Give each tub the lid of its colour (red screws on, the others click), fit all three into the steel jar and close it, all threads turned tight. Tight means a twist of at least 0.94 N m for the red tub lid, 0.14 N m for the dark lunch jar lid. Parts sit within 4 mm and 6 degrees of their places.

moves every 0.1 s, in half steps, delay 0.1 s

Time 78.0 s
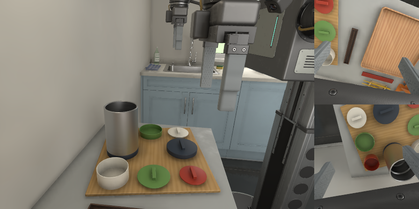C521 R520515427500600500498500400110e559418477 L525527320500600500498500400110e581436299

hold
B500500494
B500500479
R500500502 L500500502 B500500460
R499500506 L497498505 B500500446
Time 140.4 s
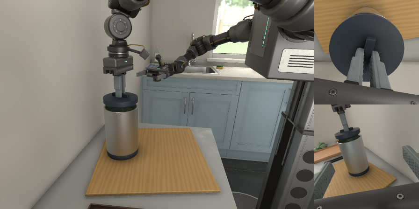C521 R490552480451500413413499549110e572519570 L472554401500600500465500406011e512466358

L500514500500528500500
L500508500500558500500
L500508500500588500500e502486509
L500508500500606500500e504478511
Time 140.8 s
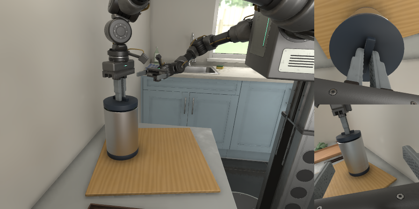C521 R491552480451500413413499549110e572519570 L471557401500600500449500414011e511467359

L500508500500614500500e503486507
L502510500500616500500e499498504
L502510500500618500500e498506500
L502510500500618500500e498506500
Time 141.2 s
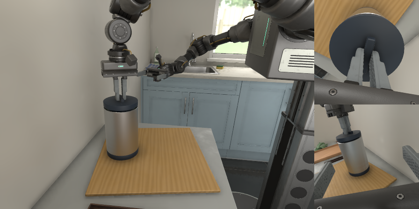C521 R491552480451500413413499549110e572519570 L472557401500600500404500472011e512464360

L502510500500618498500e498508501
L502510500500618498500e500502500
L502510500500616498500e499508498
L502510500500616498500e500502498
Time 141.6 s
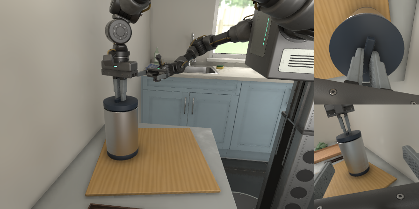C521 R491552480451500413413499549110e572519570 L472557401500600500413500549011e512464360

L502510499500618498500e499508498
L502510499500618498500e500502500
L502510499500616498500e499508498
L502510499500616498500e500500500
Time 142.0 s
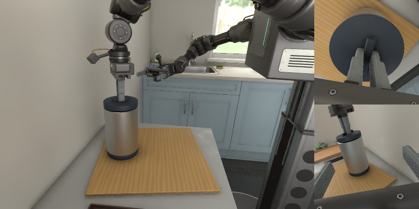C521 R491552480451500413413499549110e572519570 L472557401500600500474500596011e512464360

L502510499500616498500e499506498
L502510499500616498500e498506500
L502510499500618498500e499508498
L502510499500618498500e498506500
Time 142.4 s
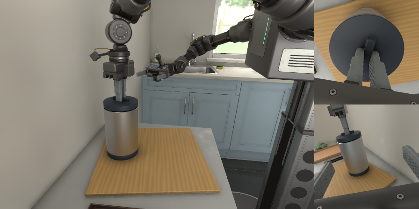C521 R490552480451500413413499549110e572519570 L472557401500600500550500587011e512464360

L500510498500618498500e498508500
L500510498500616498500e498508501
L500510498500616498500e498508501
L500510498500614498500e500502502
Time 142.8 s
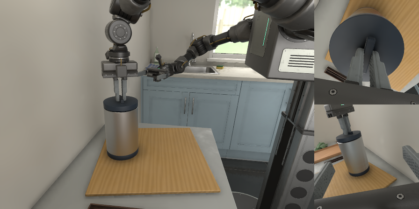C521 R491552480451500413413499549110e572519570 L472557401500600500597500525011e512464360

L500508498500602500500e498506500
L500506498500584500500e498506500
L500504498500550498500
hold
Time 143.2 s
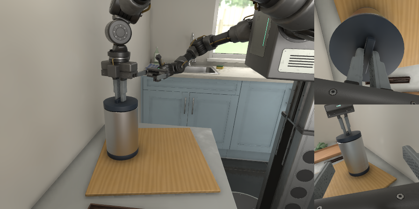C521 R490552480451500413413499549110e572519570 L471557401500600500590500457011e512464359

L500504498500504500500
hold
hold
hold
L500500500
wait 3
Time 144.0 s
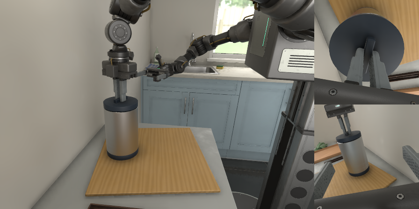C521 R490552480451500413413499549110e572519570 L471557401500600500586500449011e512464359

hold
hold
hold
hold
L500500500500500500521
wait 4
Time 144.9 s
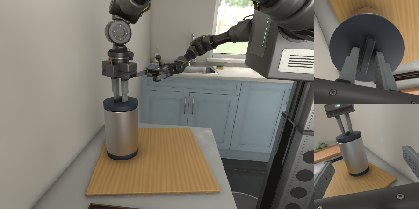C521 R490552480451500413413499549110e572519570 L471557401500600500586500449032e512464359

hold
L500498500500494500540
L502490499500468500540
L502484499500438500528
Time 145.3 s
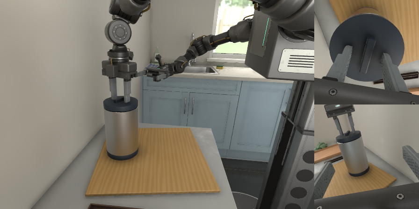C521 R490552480451500413413499549110e572519570 L471557401500600500588500452053e512464360

L502482500500408500500
L500486500500390500500
L500492500500384500500e498506500
L500498500499382498500e500502502
